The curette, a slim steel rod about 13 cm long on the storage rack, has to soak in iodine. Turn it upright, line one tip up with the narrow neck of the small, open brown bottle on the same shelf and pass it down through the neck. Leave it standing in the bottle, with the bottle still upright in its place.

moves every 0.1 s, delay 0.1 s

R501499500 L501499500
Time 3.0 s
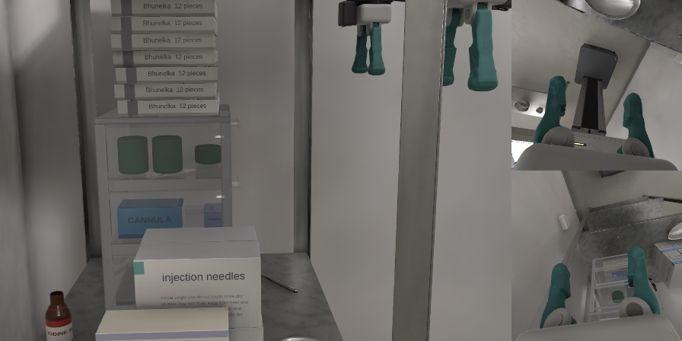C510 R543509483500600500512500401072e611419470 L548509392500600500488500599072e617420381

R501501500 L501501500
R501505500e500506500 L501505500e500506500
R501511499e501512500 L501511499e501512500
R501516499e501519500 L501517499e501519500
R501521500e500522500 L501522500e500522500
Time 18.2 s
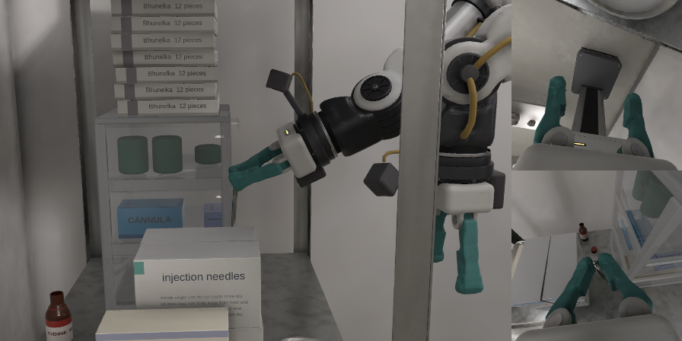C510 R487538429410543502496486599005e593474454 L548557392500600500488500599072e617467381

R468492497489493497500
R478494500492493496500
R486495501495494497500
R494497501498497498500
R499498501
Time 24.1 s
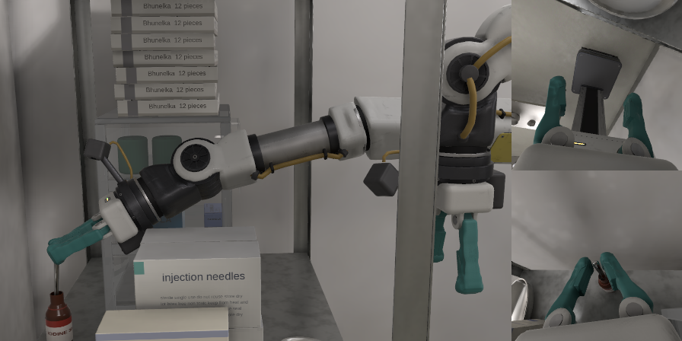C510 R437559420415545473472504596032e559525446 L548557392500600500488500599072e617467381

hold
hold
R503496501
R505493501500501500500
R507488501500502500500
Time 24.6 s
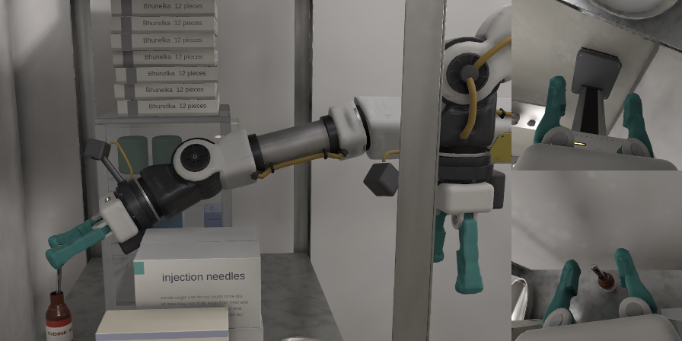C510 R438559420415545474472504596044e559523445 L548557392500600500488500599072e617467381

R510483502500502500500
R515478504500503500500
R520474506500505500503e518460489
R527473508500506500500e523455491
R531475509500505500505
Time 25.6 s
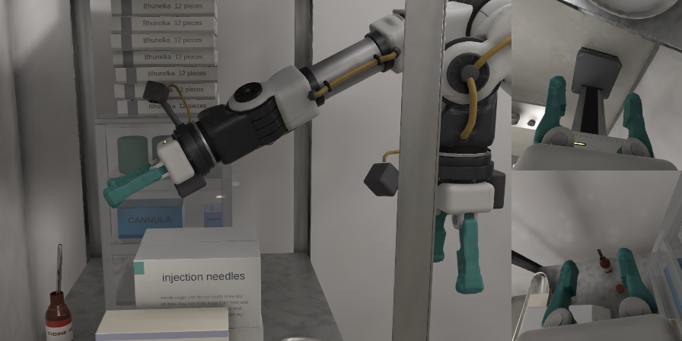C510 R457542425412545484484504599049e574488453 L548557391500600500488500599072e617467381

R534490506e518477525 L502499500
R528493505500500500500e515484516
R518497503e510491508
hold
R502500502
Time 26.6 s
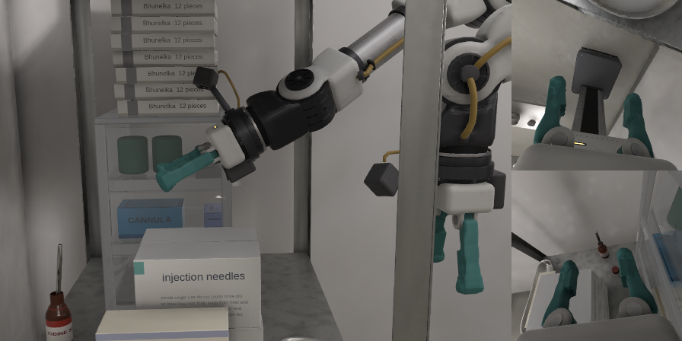C510 R470538427412545484484504599049e581480461 L548557392500600500488500599072e617467381

hold
hold
hold
hold
hold
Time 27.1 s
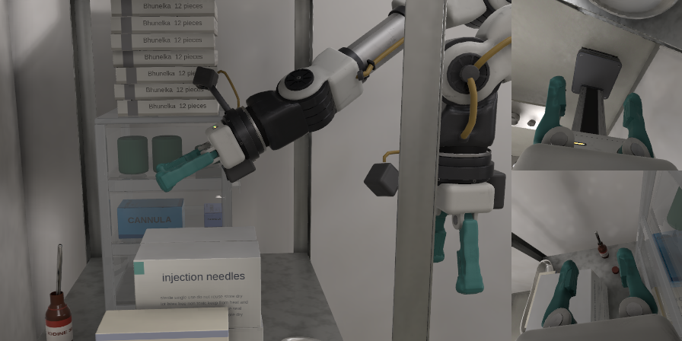C510 R470538427412545484484504599049e581480461 L548557392500600500488500599072e617467381

done
